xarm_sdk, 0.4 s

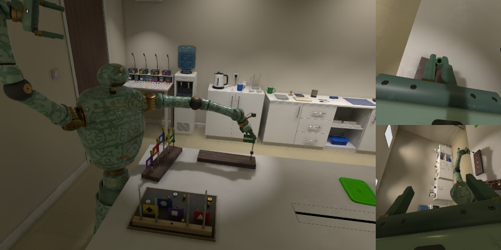R 208 -246 894, 25 95 -21, 46 -31 -84, 110. L 584 738 218, 48 44 -76, 67 -74 0, 12. Base. Camera 1275 -552 901, -66 63 -40, 68 73 3
right.set_servo_cartesian([207.8, -245.8, 894.2, -104.2, -30.5, -7.4])
right.set_gripper_position(850)
left.set_servo_cartesian([583.8, 738.5, 218.4, -179.7, -40.3, 42.2])
left.set_gripper_position(95)
base.move(0.0, 0.0, 0.0)

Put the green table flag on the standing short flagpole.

right.set_servo_cartesian([207.5, -246.1, 894.2, -104.2, -30.5, -7.4])
left.set_servo_cartesian([583.7, 740.0, 200.0, -179.7, -40.3, 42.2])
left.set_gripper_position(0)
